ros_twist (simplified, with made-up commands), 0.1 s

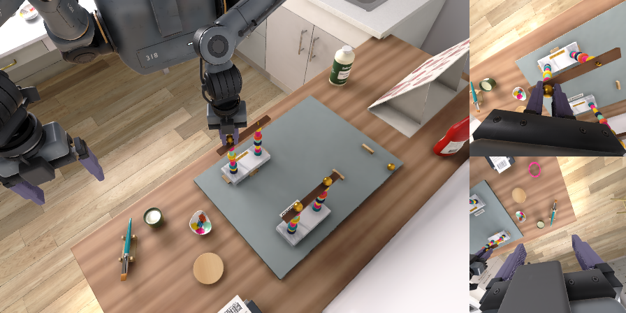R 530 -313 432, 0 0 -100, 0 -100 0, 94. L 421 30 214, 0 0 -100, 38 92 0, 21. Base. Camera 892 -130 894, -51 18 -84, 42 91 -6

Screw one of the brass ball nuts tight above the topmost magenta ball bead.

right_twist: {linear: {x: 0.000, y: 0.000, z: 0.000}, angular: {x: 0.00, y: 0.00, z: 0.00}}
right_gripper: {position: 0.094}
left_twist: {linear: {x: -0.004, y: 0.002, z: -0.019}, angular: {x: 0.00, y: 0.00, z: 0.00}}
left_gripper: {position: 0.000}
cmd_vel: {linear: {x: 0.000, y: 0.000}, angular: {z: 0.00}}
